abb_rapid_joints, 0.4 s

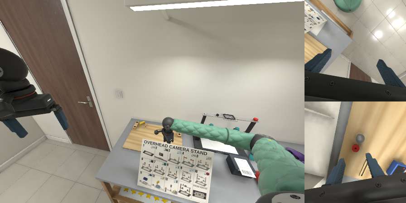R joints 42 57 -61 118 63 -90 144, 621 -289 107, -1 0 -100, 100 3 -1, 50. L joints 107 64 -82 136 -68 100 -106, 499 253 538, 0 0 -100, 0 100 0, 110. Torso joints 863. Base. Camera 149 -26 797, 83 -25 -50, -29 -96 0
T_ROB_R: MoveAbsJ [42.2,56.9,-61.0,118.5,62.5,-90.2,143.5], vmax, fine, tool0;
T_ROB_R: g_MoveTo 50.1;
T_ROB_L: MoveAbsJ [107.1,64.4,-82.1,136.2,-68.1,100.4,-105.6], vmax, fine, tool0;
T_ROB_L: g_MoveTo 110.0;
Set_torso [862.7];
Set_base [0.0,0.0,0.0];

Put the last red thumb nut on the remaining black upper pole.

T_ROB_R: MoveAbsJ [40.5,55.9,-63.3,116.1,59.1,-86.8,142.4], vmax, fine, tool0;
